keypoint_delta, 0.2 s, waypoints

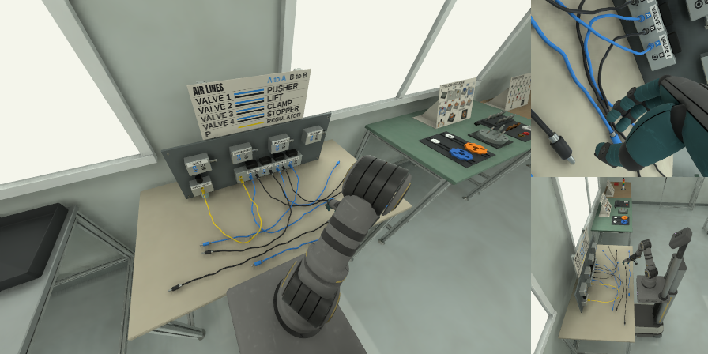R 302 676 437, 22 95 24, -51 -10 86, 23, tips 13 22 104, 21 57 105, 5 57 105. Base. Camera 759, 0 72 69, 100 0 0

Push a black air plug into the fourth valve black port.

R502530501504501492503500502t500500500i500501500m500500500 B500501500
